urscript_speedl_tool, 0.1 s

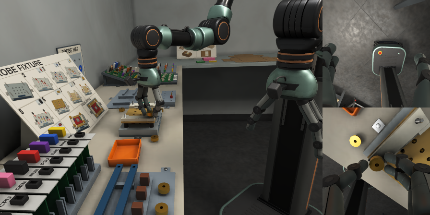R -48 265 686, 0 100 0, -66 0 76, 26, tips 0 -22 145, 12 21 147, -12 21 146. L 249 234 425, 0 100 0, -61 0 79, 126, tips 0 75 145, 12 -74 147, -12 -74 147. Base. Camera 348, -2 35 94, 100 5 0

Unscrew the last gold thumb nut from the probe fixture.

speedl(in_tool([0.000, 0.000, 0.000, 0.00, 0.00, 0.00]), a=5) # right
rq_move(219) # right
set_thumb([0.000, 0.000, 0.000]) # right
set_index([0.000, 0.000, 0.000]) # right
set_middle([0.000, 0.000, 0.000]) # right
speedl(in_tool([0.000, 0.000, 0.000, 0.00, 0.00, 0.00]), a=5) # left
rq_move(0) # left
set_thumb([0.000, 0.000, 0.000]) # left
set_index([0.000, 0.000, 0.000]) # left
set_middle([0.000, 0.000, 0.000]) # left
set_base([0.000, 0.000, 0.00])
